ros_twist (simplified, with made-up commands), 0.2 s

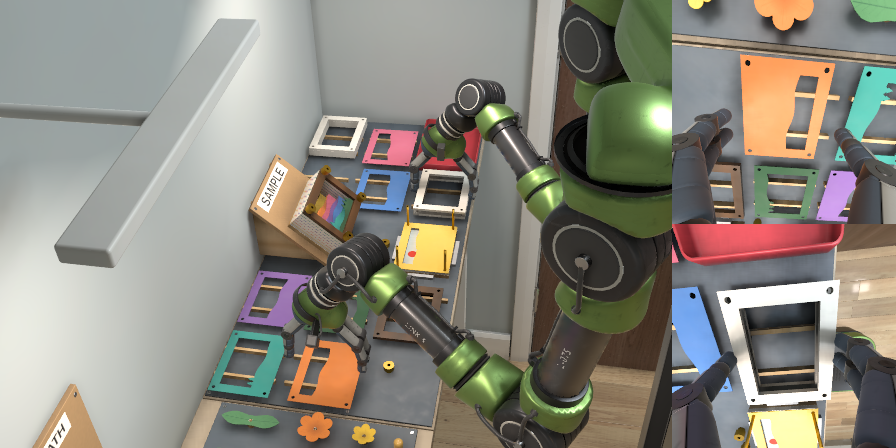R 366 -474 33, 0 0 -100, -100 -2 0, 104, tips 0 -61 146, 12 61 147, -12 61 147. L 490 38 49, 0 0 -100, 100 1 0, 113, tips 0 66 146, 12 -65 147, -12 -65 147. Base. Camera 158 946 1128, 24 -74 -63, -97 -24 -8

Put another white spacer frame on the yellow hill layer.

right_twist: {linear: {x: 0.002, y: 0.016, z: 0.130}, angular: {x: 0.00, y: 0.00, z: 0.00}}
right_gripper: {position: 0.090}
right_thumb: {thumb_x: 0.000, thumb_y: 0.000, thumb_z: 0.000}
right_index: {index_x: 0.000, index_y: 0.000, index_z: 0.000}
right_middle: {middle_x: 0.000, middle_y: 0.000, middle_z: 0.000}
left_twist: {linear: {x: 0.000, y: 0.000, z: 0.000}, angular: {x: 0.00, y: 0.00, z: 0.00}}
left_gripper: {position: 0.113}
left_thumb: {thumb_x: 0.000, thumb_y: 0.000, thumb_z: 0.000}
left_index: {index_x: 0.000, index_y: 0.000, index_z: 0.000}
left_middle: {middle_x: 0.000, middle_y: 0.000, middle_z: 0.000}
cmd_vel: {linear: {x: 0.000, y: 0.000}, angular: {z: 0.00}}
